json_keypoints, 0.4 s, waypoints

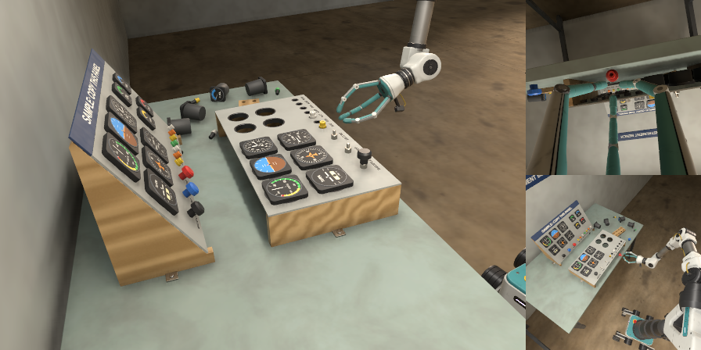R 437 -550 853, 91 -17 -38, 38 71 60, 27, tips 0 -20 199, 17 10 200, -17 10 200. Base. Camera 1146 415 1392, -34 -78 -53, -89 44 -8
{"arm": {"points": [327.8, -530.3, 898.9, 427.8, -567.1, 838.9, 445.8, -533.7, 867.1], "thumb": [0.0, -20.3, 199.3], "index": [17.3, 9.9, 199.6], "middle": [-17.4, 9.9, 199.7]}, "base": [0.0, 0.0, 0.000]}

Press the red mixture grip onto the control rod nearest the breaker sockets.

{"arm": {"points": [328.6, -533.7, 859.2, 437.7, -574.0, 821.0, 450.2, -533.9, 844.9], "thumb": [0.0, -20.7, 199.3], "index": [17.8, 10.0, 199.5], "middle": [-18.0, 10.7, 199.7]}, "base": [0.0, -0.1, 0.000]}
